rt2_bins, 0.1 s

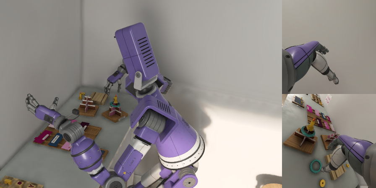R 243 -552 104, 7 -2 -100, 81 58 4, 73, tips 15 3 124, 23 90 126, 6 91 126, -10 40 66. L 549 133 413, 28 -95 17, -93 -31 -22, 96, tips 15 12 123, 21 -106 124, 4 -106 125, -13 -107 122. Base. Camera 255 1474 1166, -9 -88 -47, -100 5 8

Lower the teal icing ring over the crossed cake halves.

0 126 127 119 130 131 122 62 128 128 128 128 128 128 128 128 128 128 128 128 128 128 128 128 128 128 0 128 128 128 128 128 128 128 128 128 128 128 128 128 128 128
